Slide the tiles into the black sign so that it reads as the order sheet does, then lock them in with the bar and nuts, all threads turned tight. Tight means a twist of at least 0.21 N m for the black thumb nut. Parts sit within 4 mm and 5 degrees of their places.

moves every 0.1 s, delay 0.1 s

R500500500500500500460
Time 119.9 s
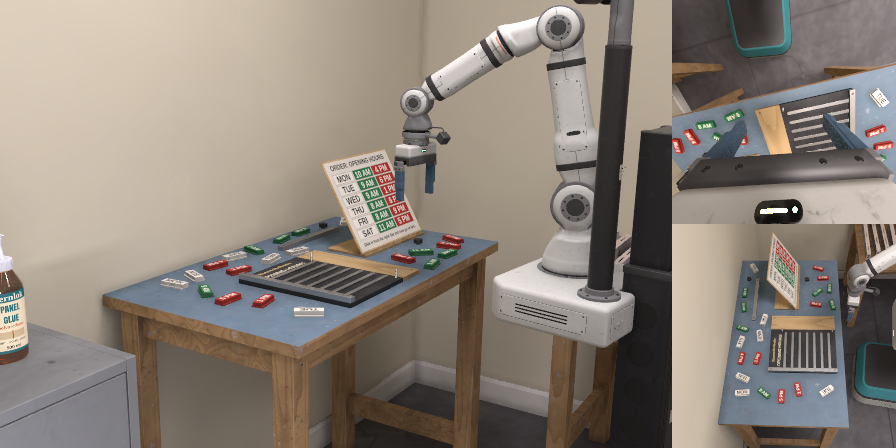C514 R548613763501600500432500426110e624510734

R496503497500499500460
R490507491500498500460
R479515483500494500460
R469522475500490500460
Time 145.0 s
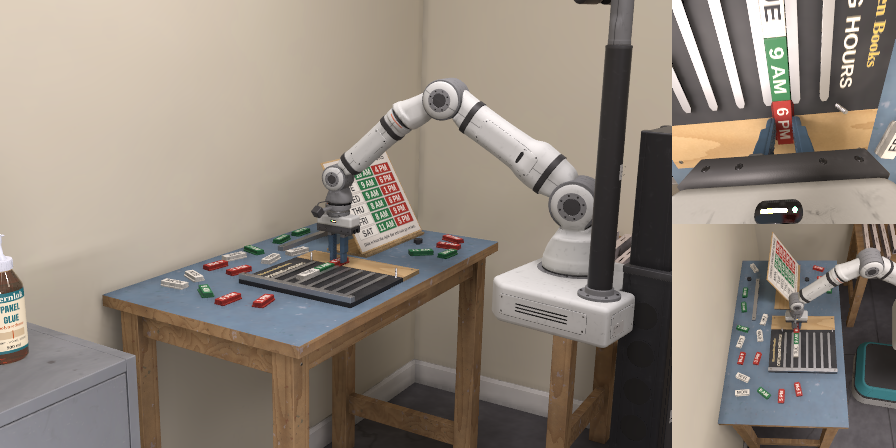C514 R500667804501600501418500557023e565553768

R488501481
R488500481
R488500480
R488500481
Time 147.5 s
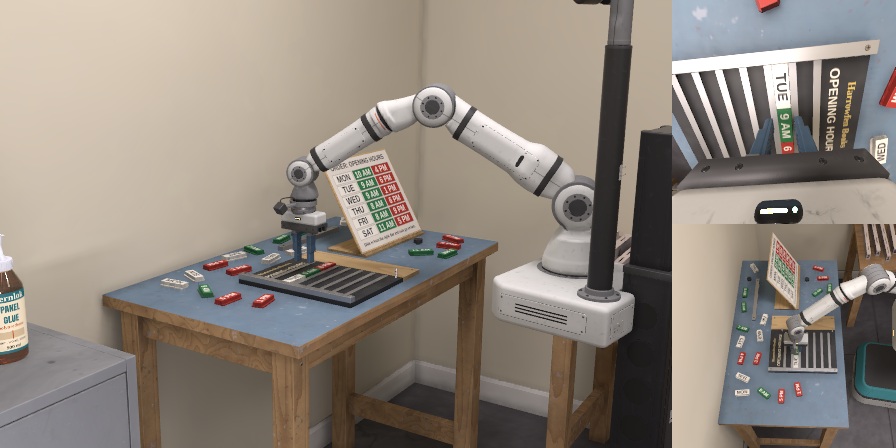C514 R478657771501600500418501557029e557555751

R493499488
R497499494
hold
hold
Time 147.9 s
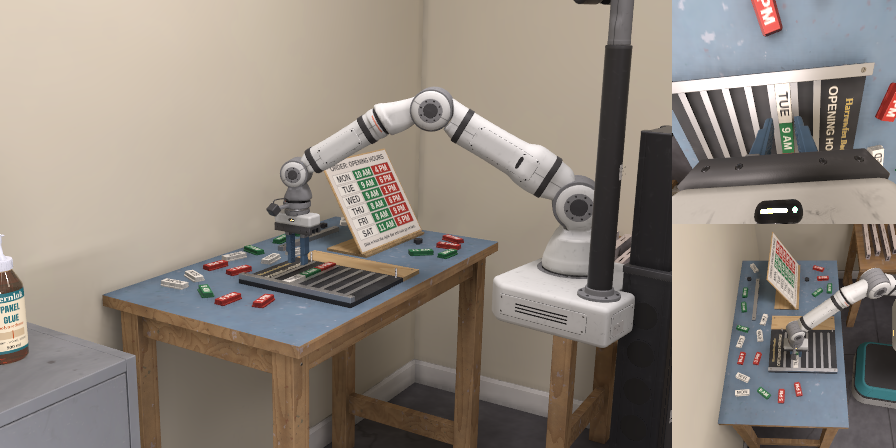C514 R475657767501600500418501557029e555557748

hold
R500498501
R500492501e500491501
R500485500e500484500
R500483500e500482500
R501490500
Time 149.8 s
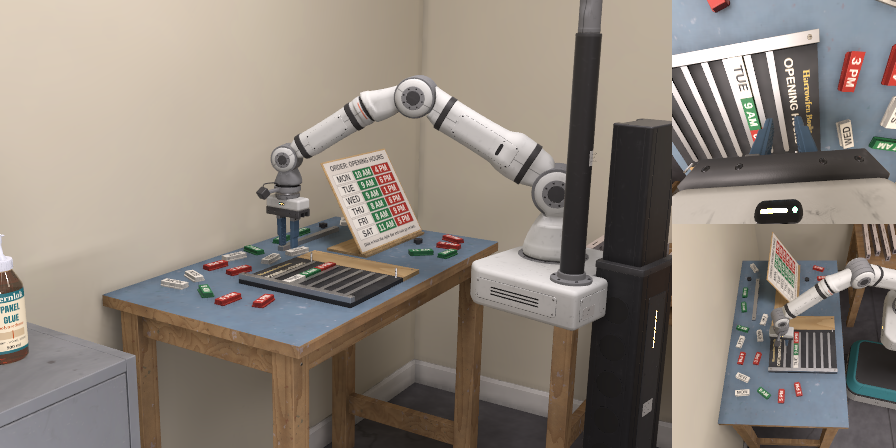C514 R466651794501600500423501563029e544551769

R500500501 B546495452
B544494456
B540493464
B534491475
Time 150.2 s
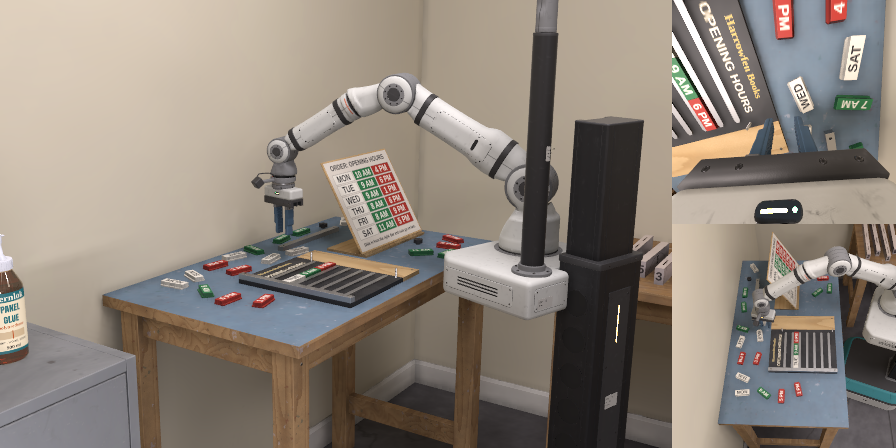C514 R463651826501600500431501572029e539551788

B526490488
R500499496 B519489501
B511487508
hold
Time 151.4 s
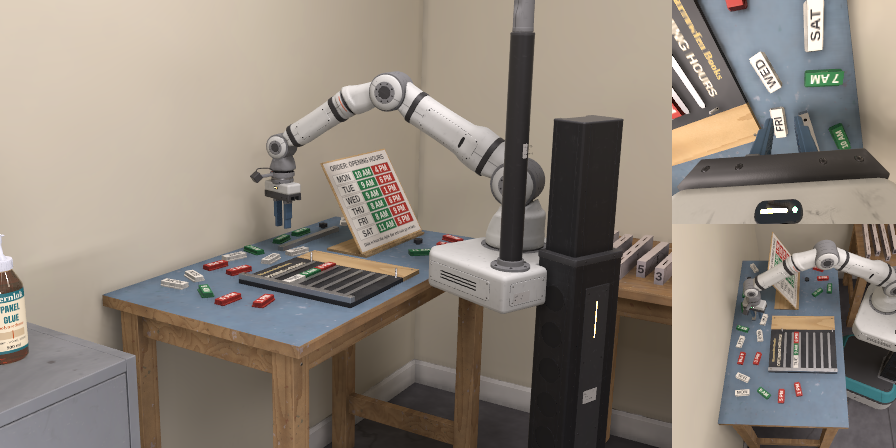C514 R462651840501600500434501575029e535551802

R512511504
R519516506500498501500
R520519508500497501500
R518519508500497500500
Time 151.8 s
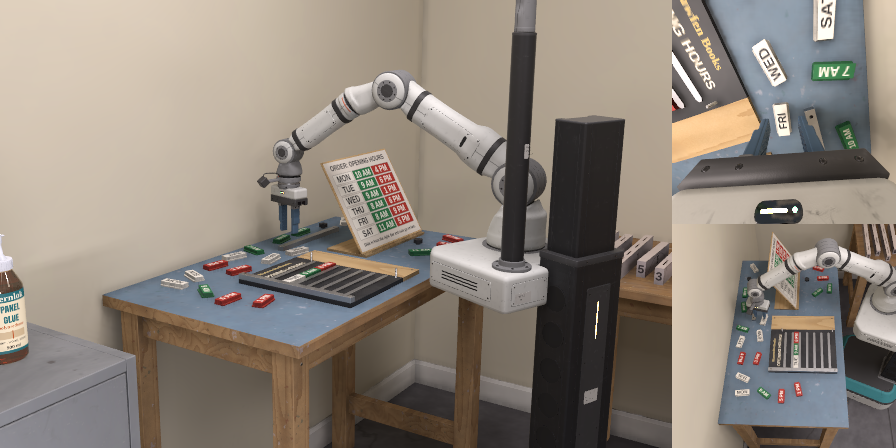C514 R468657842500600500432501573040e537550804

R514512505
hold
R503502501
hold
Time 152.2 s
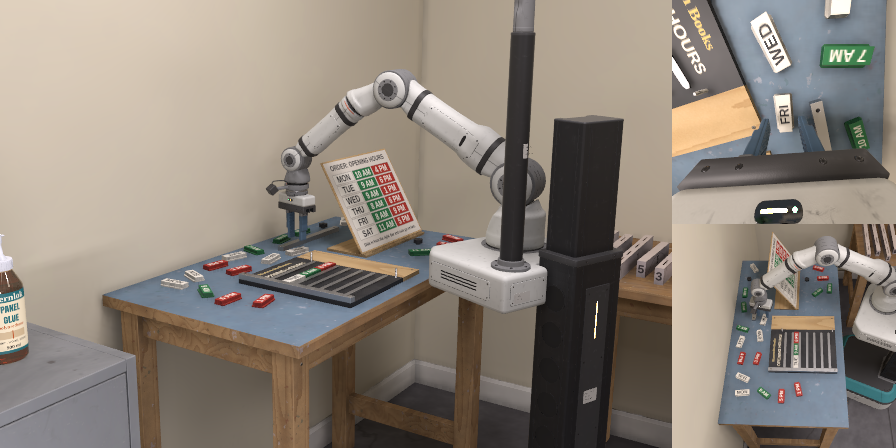C514 R471660844500600500431500573040e538550805

hold
hold
R500503500500499501500
R500507500
R500512500500500500500
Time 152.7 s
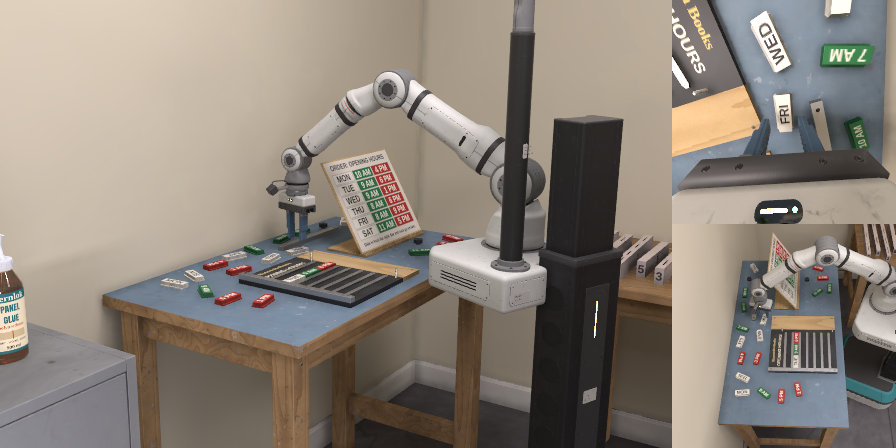C514 R472661843500600500431500572040e538550806

R500515501
R500515500
R500513500
R500509500
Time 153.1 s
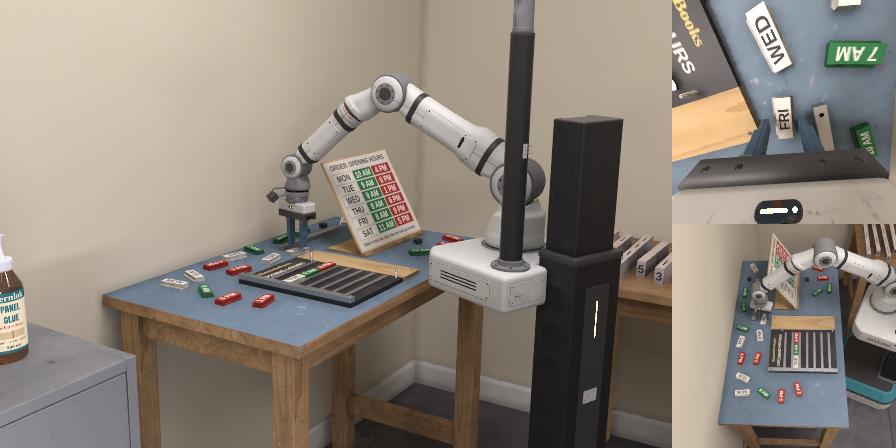C514 R472667844500600500431500572040e536553807

R500507500
hold
hold
hold
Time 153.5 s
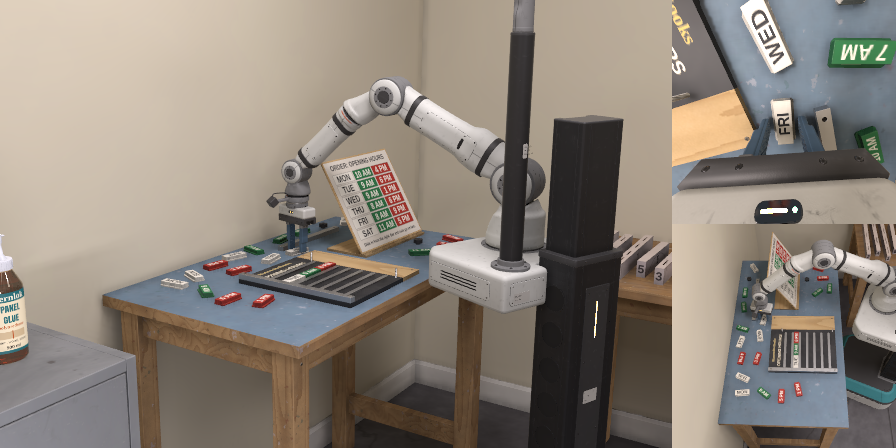C514 R472669844500600500431500572040e535554807

hold
hold
R500500500500500500460
hold
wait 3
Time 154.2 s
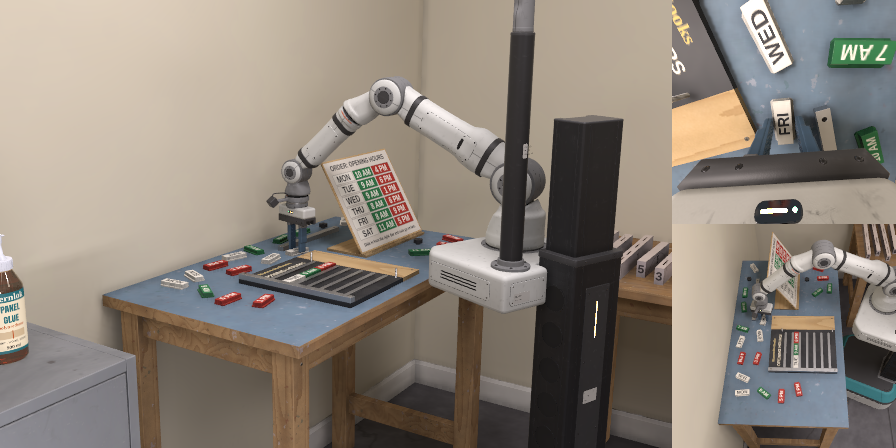C514 R472669844500600500431500572027e535554807

hold
R500494499
R501485499500499500500
R504476496500490500500
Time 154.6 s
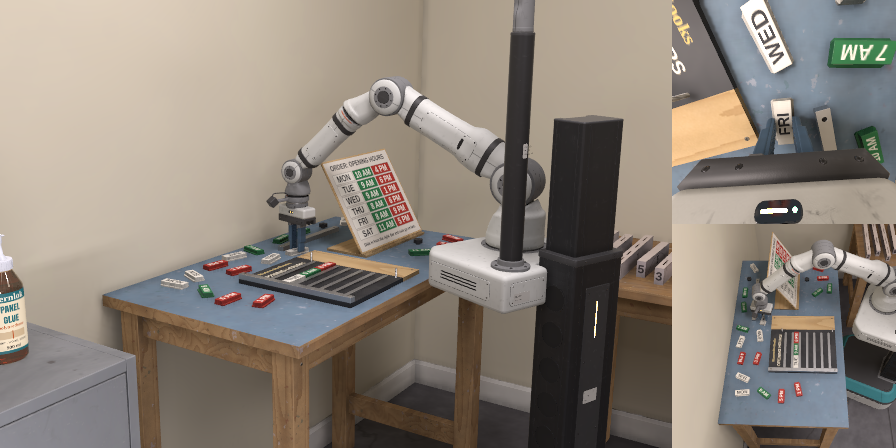C514 R471668844500600500431500572023e536553806

R510473492500475500500
R517475485500461500500
R524483478500454500500
R528491474500452500500
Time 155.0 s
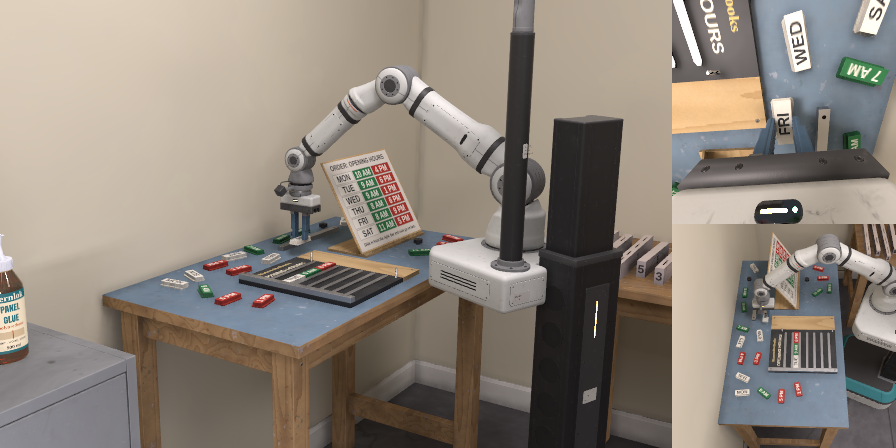C514 R475659841500600500412500548023e540545804

R530497474500453500500
R530499474500454499500
R530500474500455499500
R529499474501454500500
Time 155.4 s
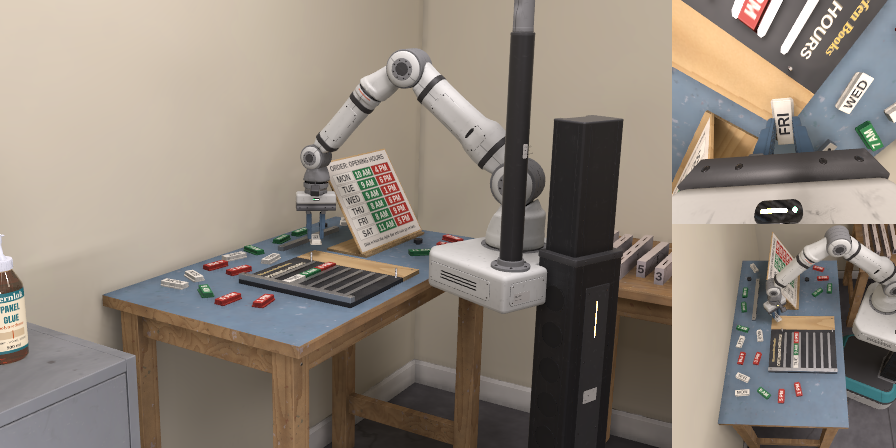C514 R488657829500600500403500477023e548533796

R530499473500453500500
R531499473500452499500
R532500473500451499500
R531500472500451500500
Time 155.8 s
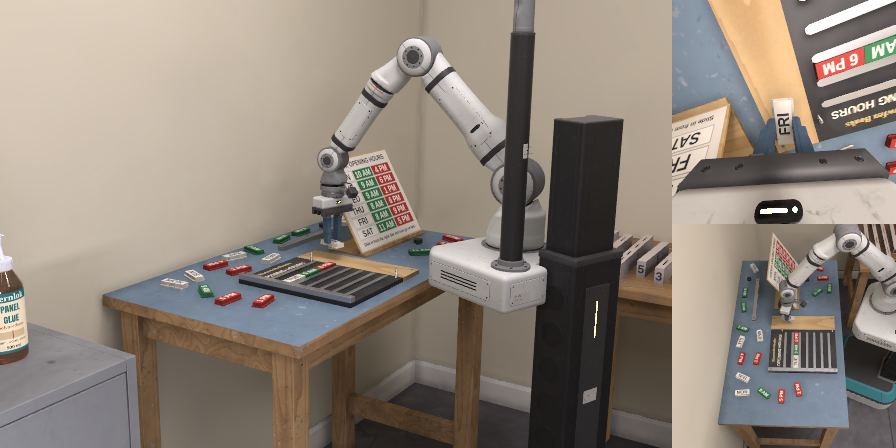C514 R499657819500600500431500427023e552527792

R531500472500451500500
R531499472500451500500
R531499473500451500500
R531501472500451500500
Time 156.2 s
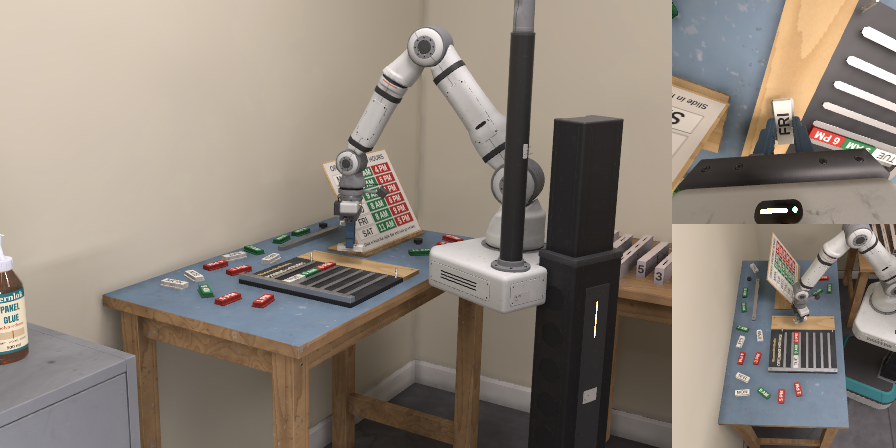C514 R511657808500600500493500400023e558521787

R531503473501451499500
R528508476501454499500
R522513481500459500500
R515516487499468500500
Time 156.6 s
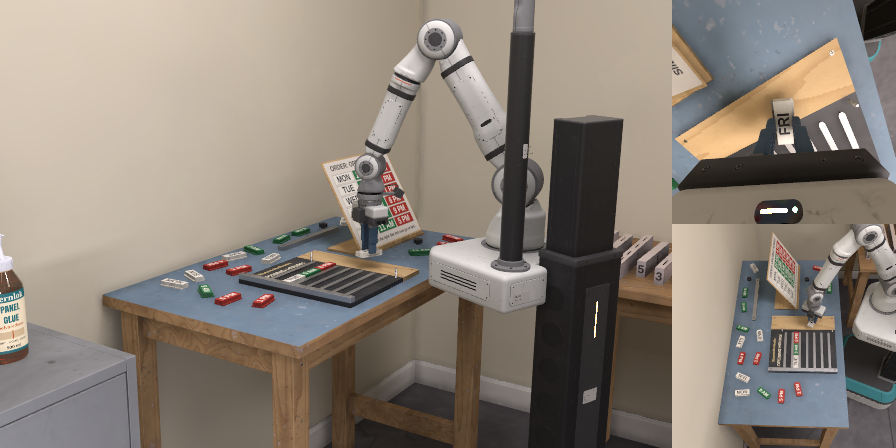C514 R523658797500600501557501418023e562517781

R508515493500477500500
R503510497500486499500
R500504499500494500500
R500501500
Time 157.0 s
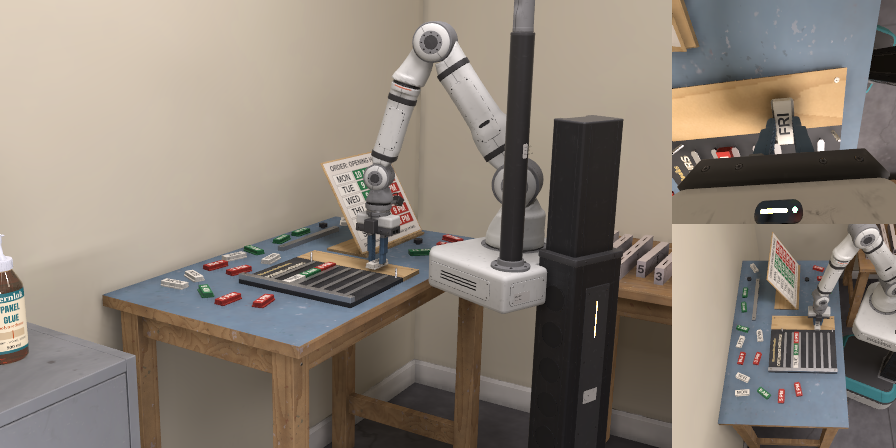C514 R527664793500600500582500443023e559519782

hold
hold
R499503500501500499500
R499505499502500499500
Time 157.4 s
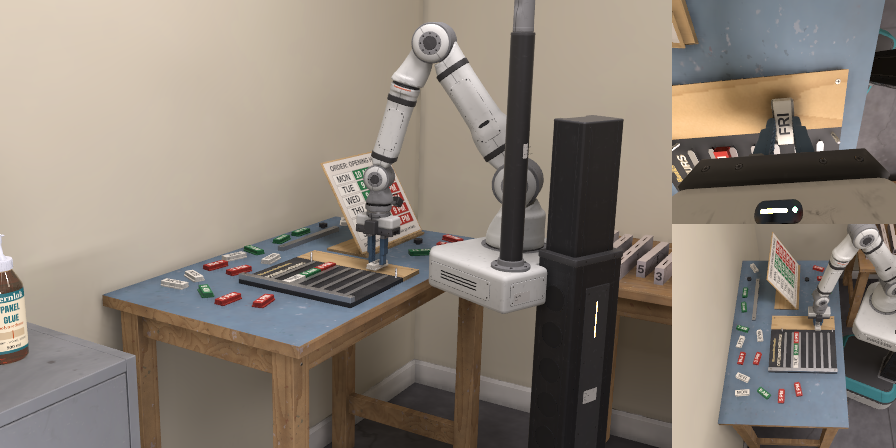C514 R527664793500600500582500443023e559519782

R499506498502500499500
R499505497
R498503496
R496503494
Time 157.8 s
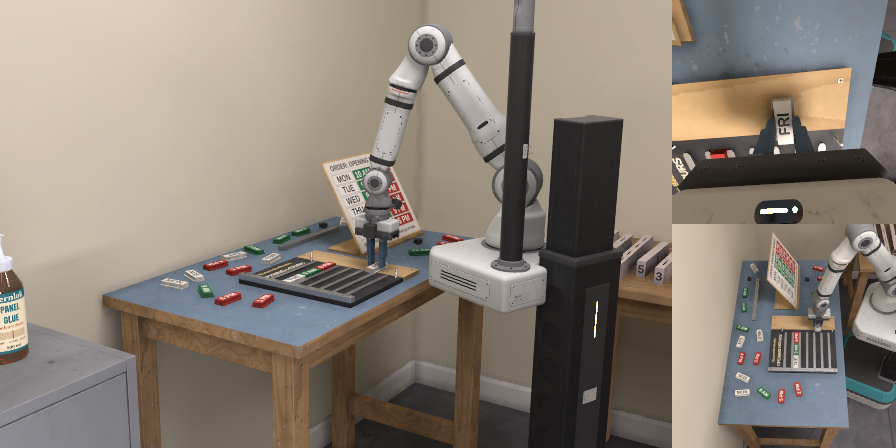C514 R527666792501600502582500443023e556521781

R495503492
R493503489
R491502486
R489502483499500500500
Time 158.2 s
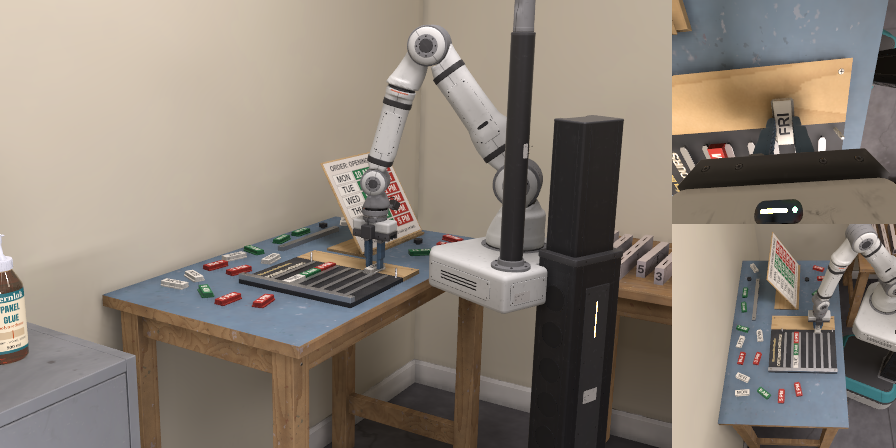C514 R525666790501600502582500443023e555521779

R488502481
R488502480
R487501480
R488501481
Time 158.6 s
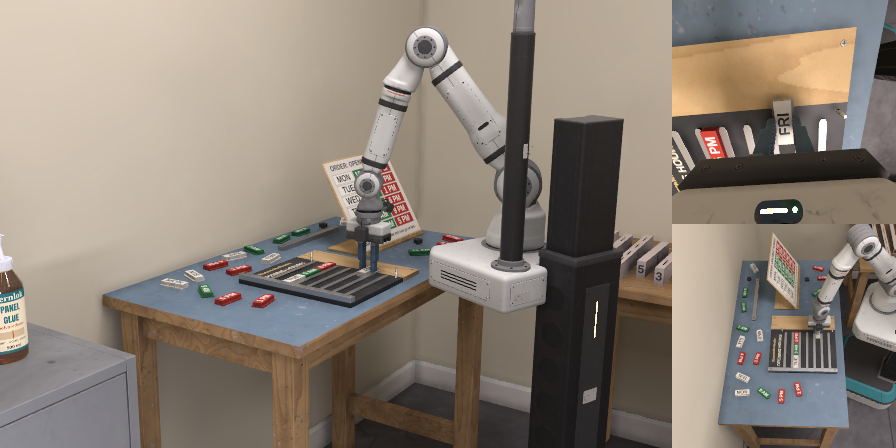C514 R520666783501600502582500443023e553522775

R490501484499500501500
R492501487
R495502492
R498502497499500500500
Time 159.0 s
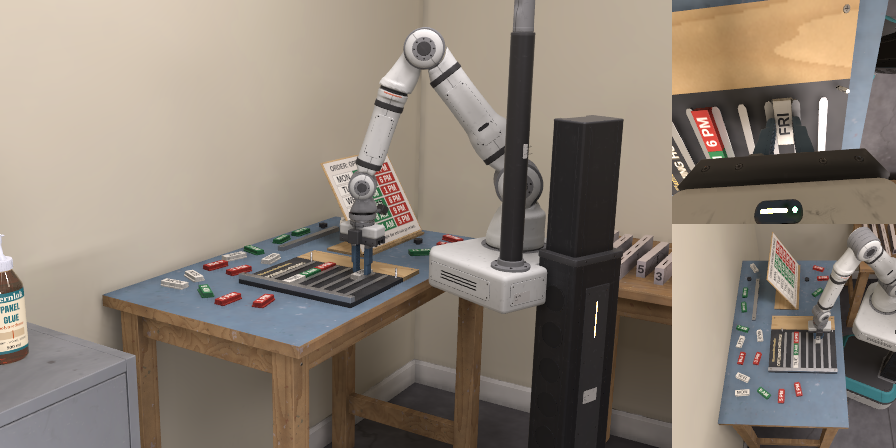C514 R516666776501600501582500443023e552523771

hold
hold
R500502500500500500510
R500502500499500500506
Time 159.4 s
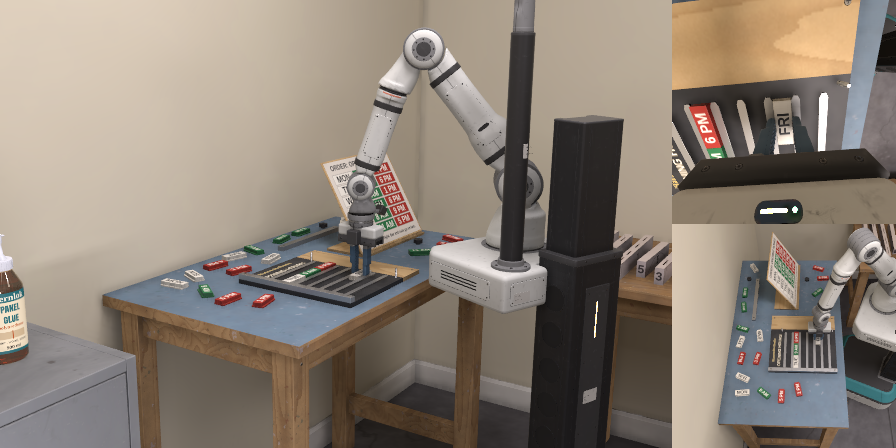C514 R515666776501600501583500444023e551523770

hold
hold
R500498500
R501490501
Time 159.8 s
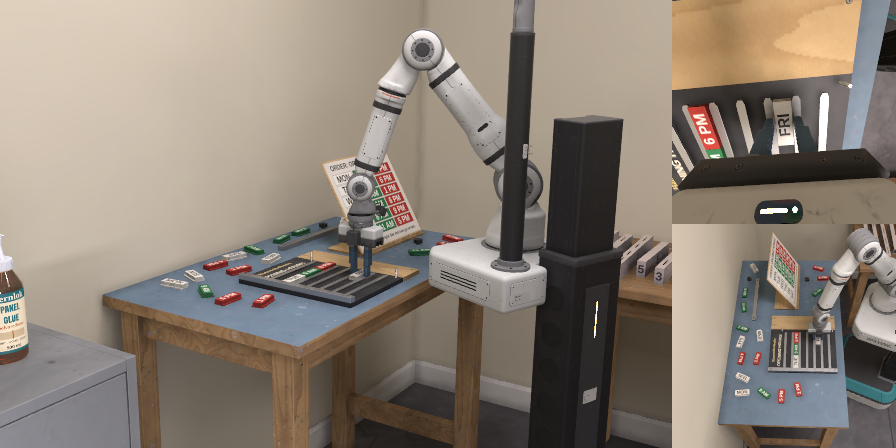C514 R515667776501600500583500444029e551523771

R505482504
R517481517
R532485531500501500500
R542492542500502500500
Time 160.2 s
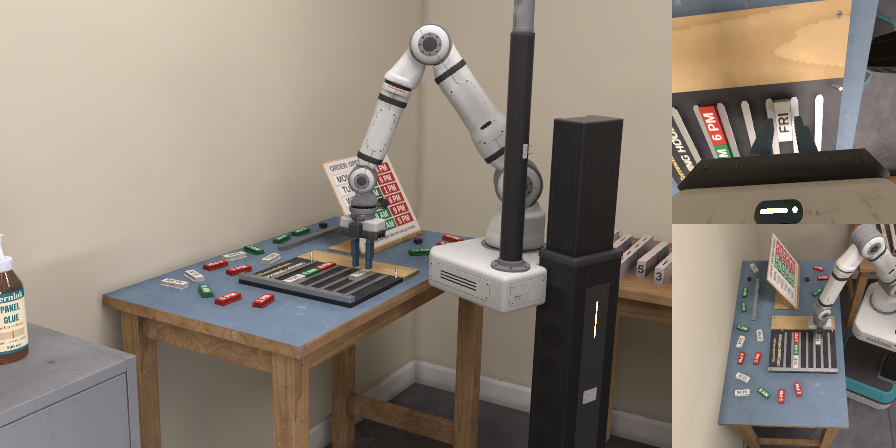C514 R518662778500600500583500444029e557519772

R546496546
R548499547501502500500
R549500548501502500500
R549500548501502500500
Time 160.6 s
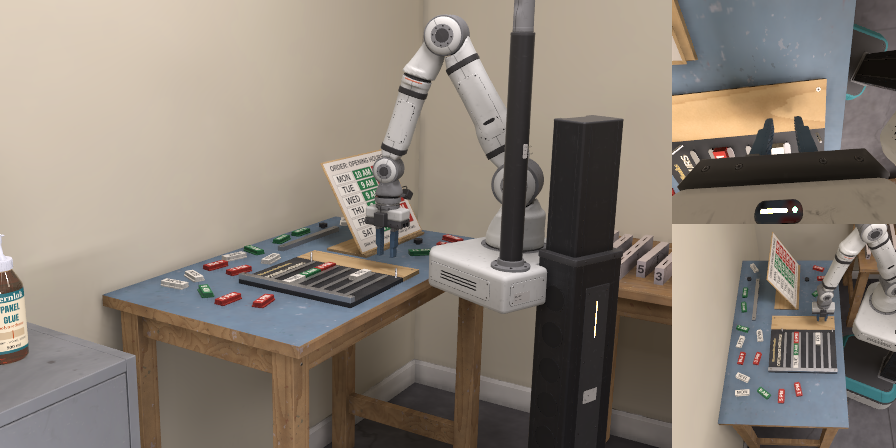C514 R536659795500600500581500442029e568515782

R548500548
R548500548501502499500
R549500549
R549500549500502499500
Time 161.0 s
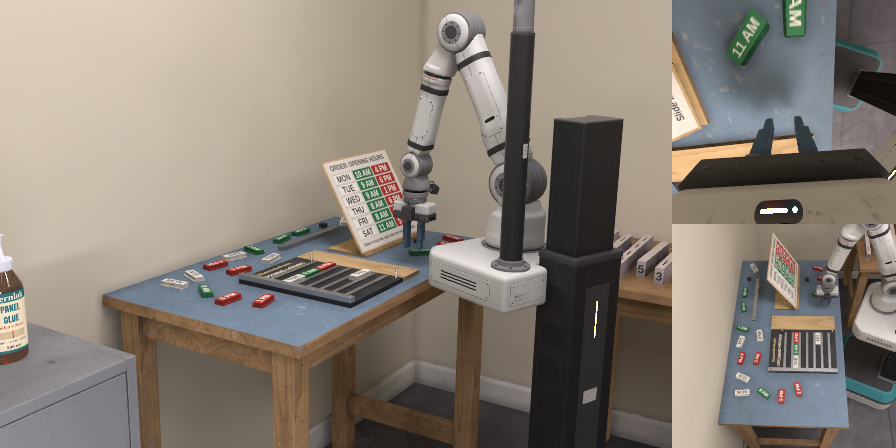C514 R558659816500600500579500439029e581513796

R548501547
R543501542501502499500
R537502536
R527502527
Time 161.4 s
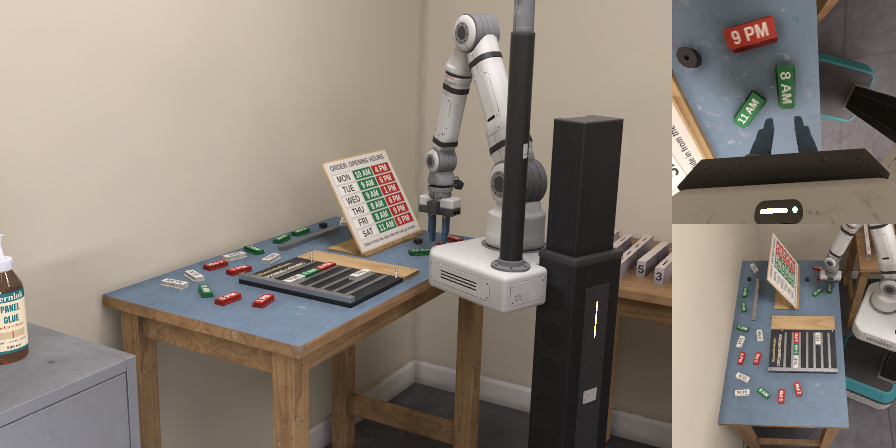C514 R576660833500600499578500437029e592514805

R518504518
R508503510
R503501504500500500500
hold
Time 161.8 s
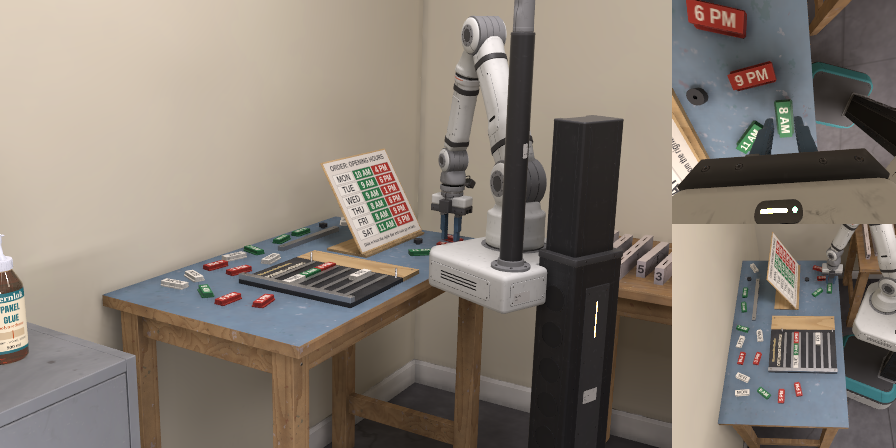C514 R582661840500600500578500437029e594516808

hold
hold
R499506499500500500511
R499511498
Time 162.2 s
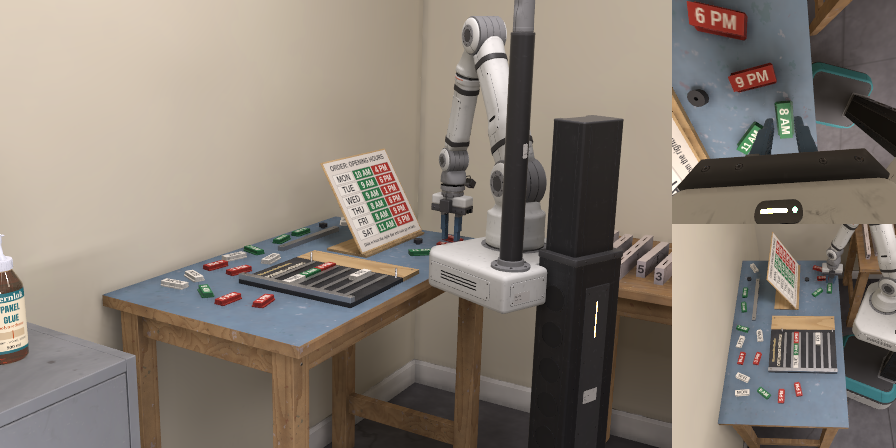C514 R583661840500600500578500437029e594516808

R499517498
R499518499
R500516499
R500511500
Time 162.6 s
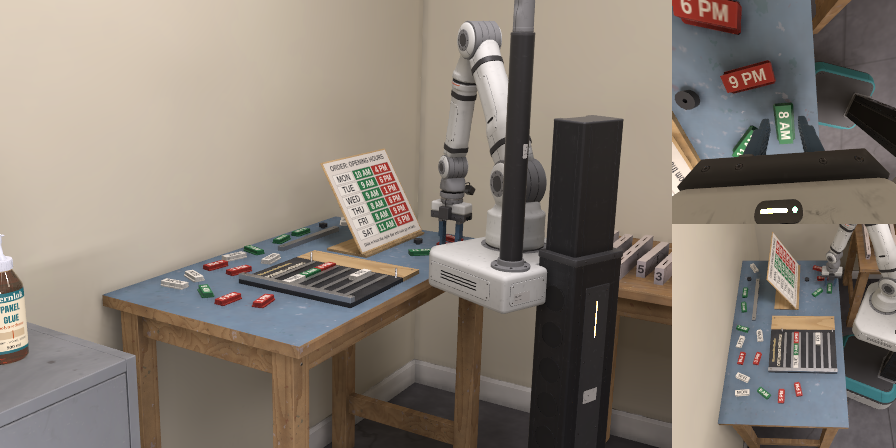C514 R582667839500600500578500437040e591520815

hold
hold
R500500500
hold
hold
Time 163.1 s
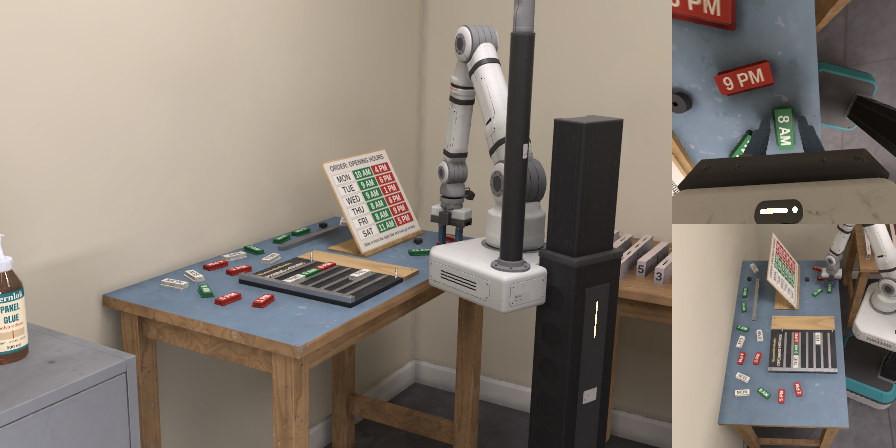C514 R582669839500600500578500437040e591521817

R500500500500500500460
hold
hold
hold
hold
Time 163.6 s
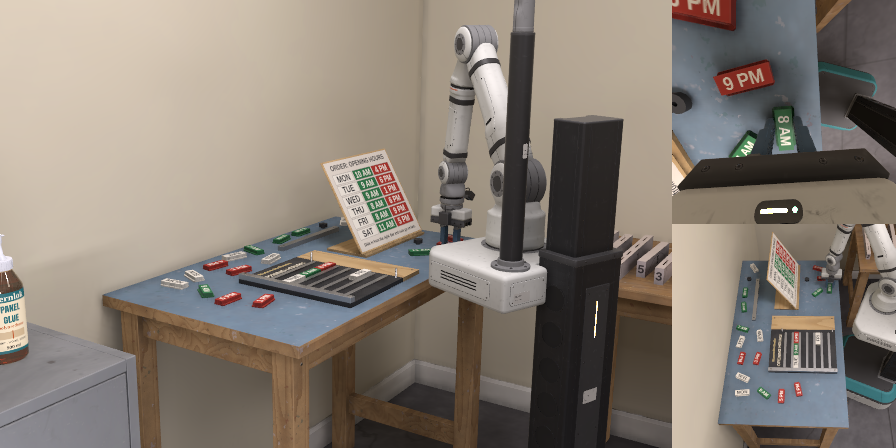C514 R582670839500600500578500437024e591521817

hold
R500494500500501500500
R500485500
R496476496500510500500
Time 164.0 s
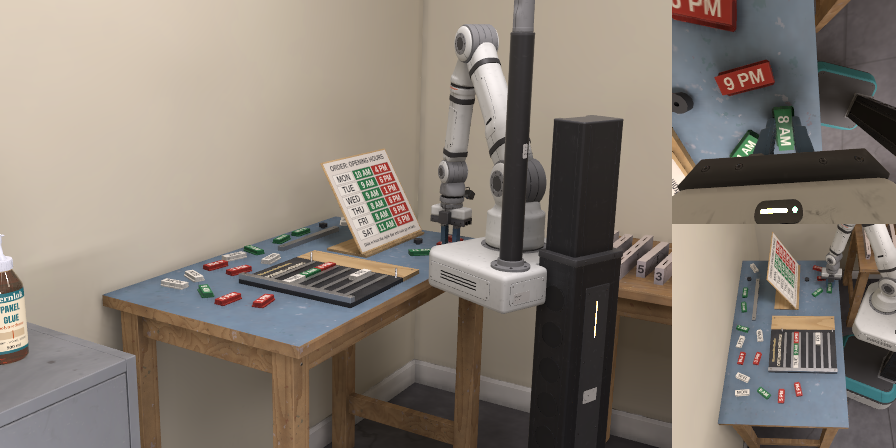C514 R582667839500600500577500436023e592520814

R489472490500525500500
R480475482500539500500
R472484476500546500500
R467493471499549500500
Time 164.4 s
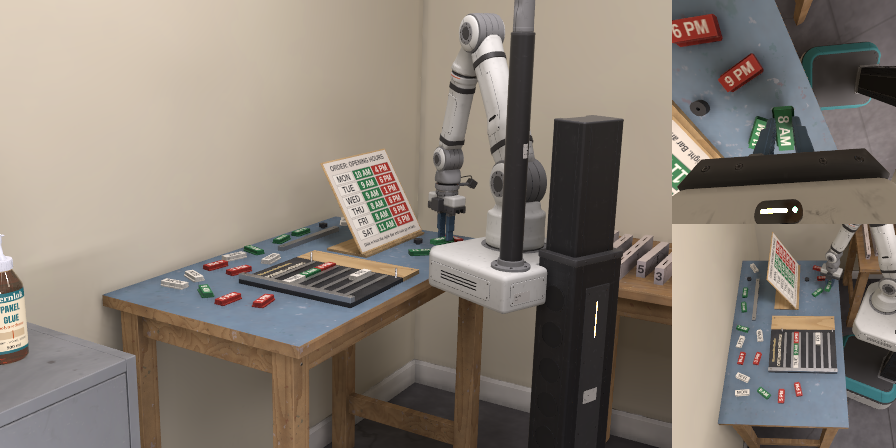C514 R575658833500600501540501409023e591513802

R466498470499549501500
R466500469499549501500
R466500469499549501500
R465500469499550501500
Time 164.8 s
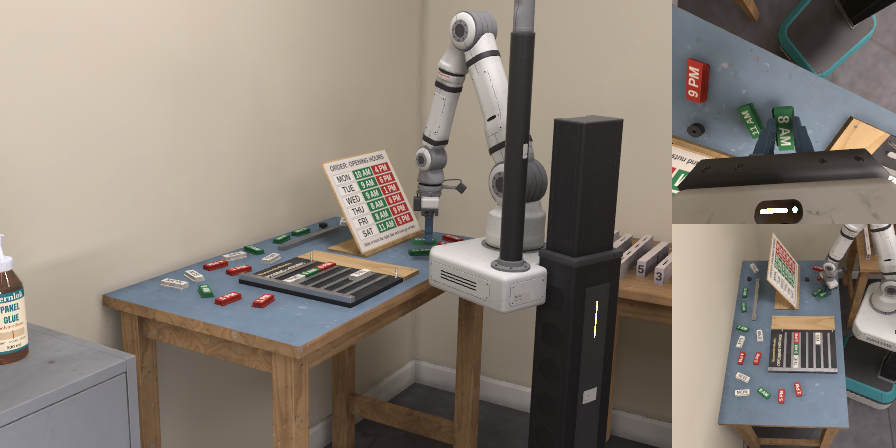C514 R563657823500600500482500402023e585512797

R465500470499550501500
R465500470499550501500
R465500469499550501500
R465500469499550500500
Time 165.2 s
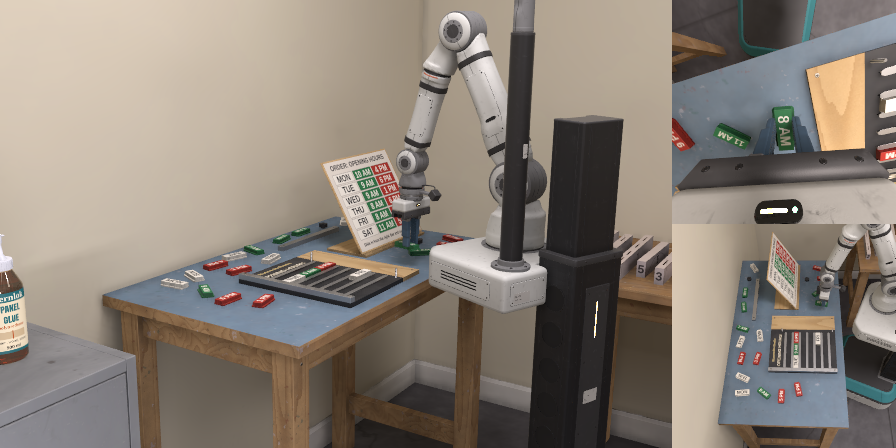C514 R549657811500600500423500436023e578513790

R466500469499549500500
R466501470499549501500
R466503470500549501500
R469507473500547501500
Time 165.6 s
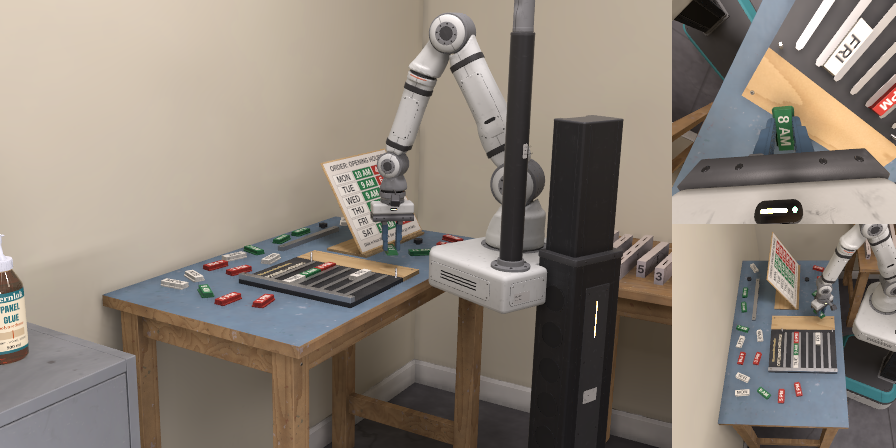C514 R534658797500600500400500507023e568514782

R474513478499541501500
R482516485499533501500
R491516492499523500500
R497511497500514500500
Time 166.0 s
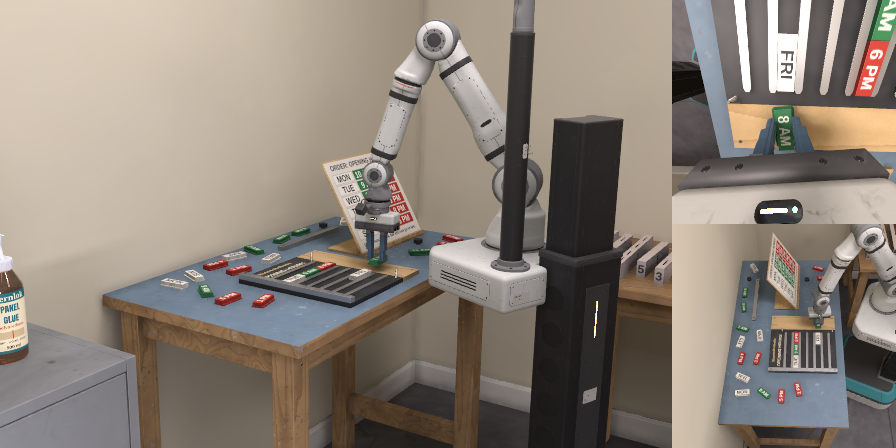C514 R526663791500600500414500552023e559519780

hold
hold
R500500500
hold
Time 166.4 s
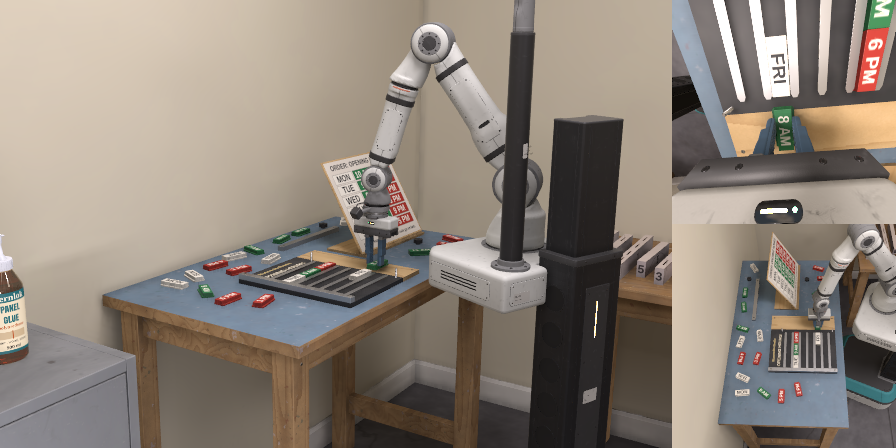C514 R526665791500600500417500556023e558520780

hold
R500502500
R500505499500500499500
R499506498
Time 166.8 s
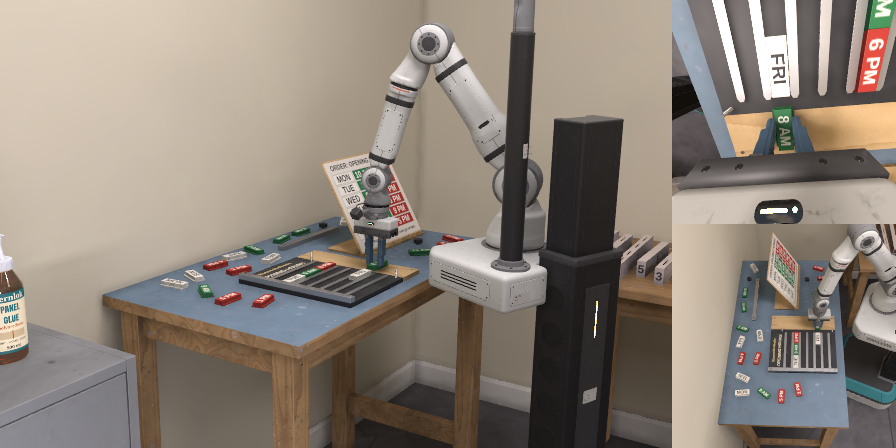C514 R526666791501600500417500556023e557520780

R498505497
R497503495
R496502493
R494502491
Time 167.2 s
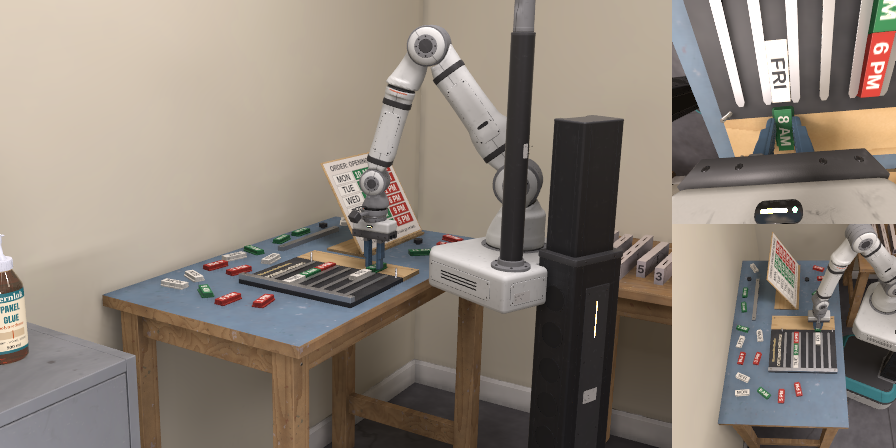C514 R524667789501600500417501556023e555521779

R493502489
R491502486
R489501483
R488501481
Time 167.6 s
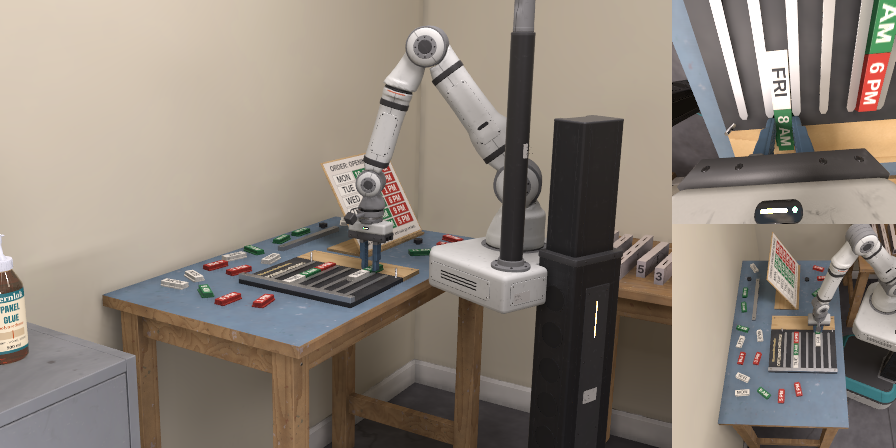C514 R521667784501600500417501556023e554522776

R487501480499500501500
R487500480
R488500481
R490500484
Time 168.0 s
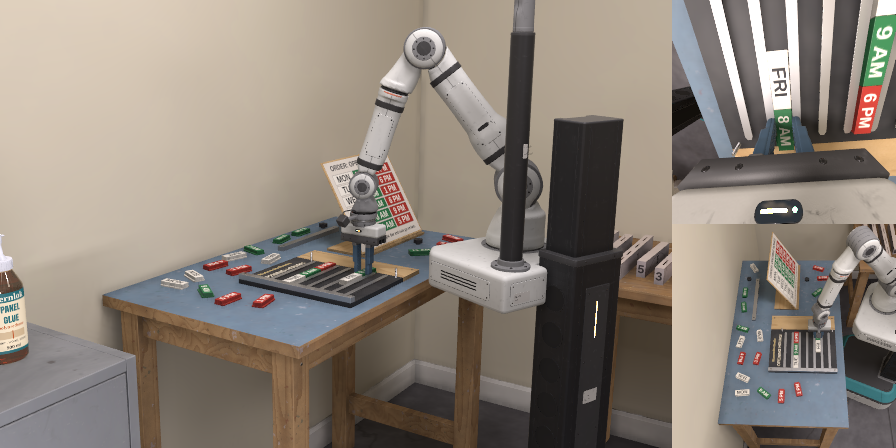C514 R516666777501600500417501556023e552522772

R492500488
R495501493
hold
hold
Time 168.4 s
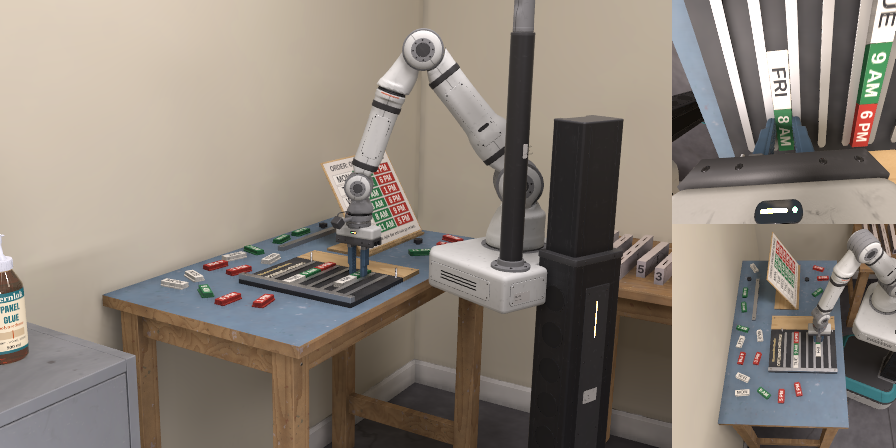C514 R514667773501600500417501556023e551523769

hold
R500500499499500500510
R500500499499500500506
hold
hold
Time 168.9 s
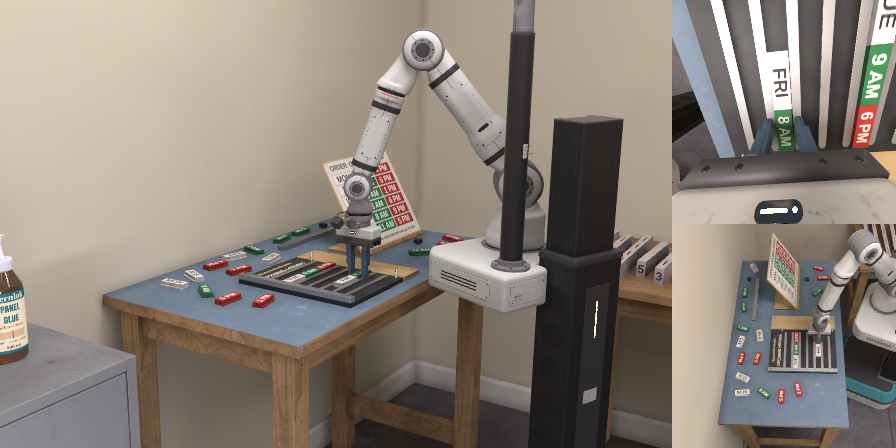C514 R514667773501600499417501556029e551523769

R501495501
R502486503500501501500
R510481513500506501500
R523482529500514500500
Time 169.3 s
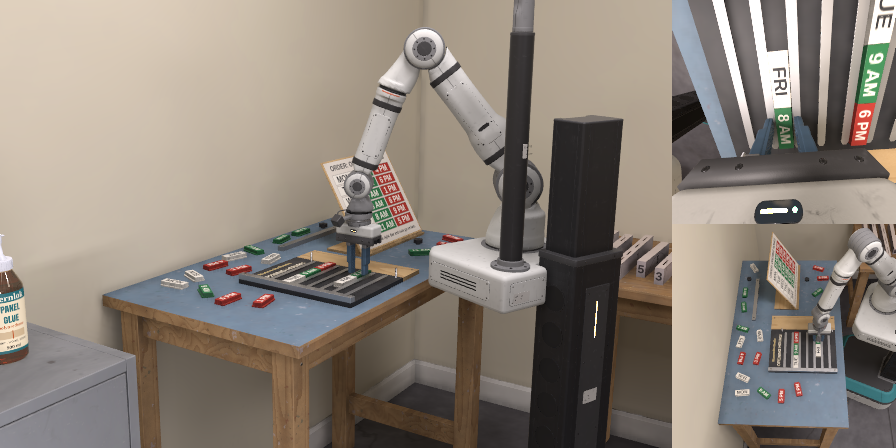C514 R514664773500600499418501557029e553522769

R535489544500522499500
R541495553501526499500
R543499555501527500500
R544500555501527500500
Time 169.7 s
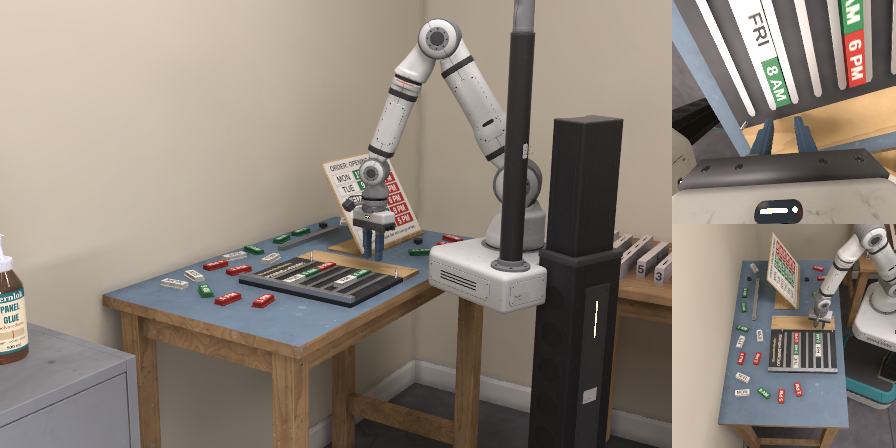C514 R528659791500600499439501579029e565516781

R544500555500527500500
R544500556501527499500
R544500556501527499500
R545500556501527499500
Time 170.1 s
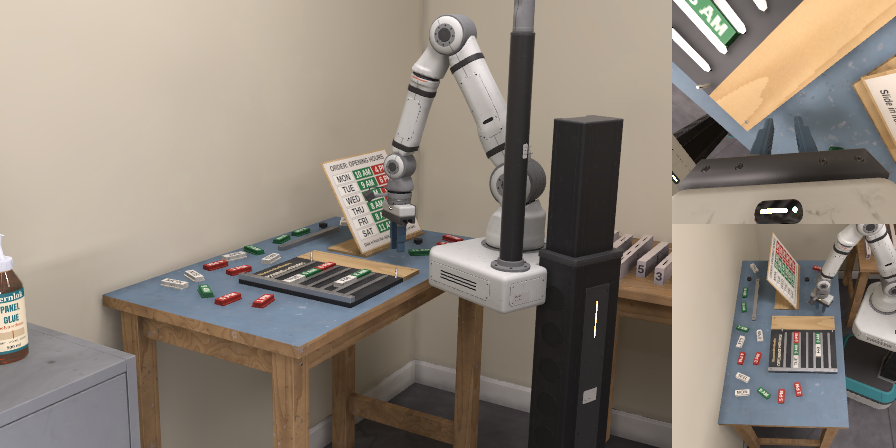C514 R546659813500600499472501596029e575515793

R545500556501527499500
R544501556501527499500
R544501556501527499500
R544500555501527500500
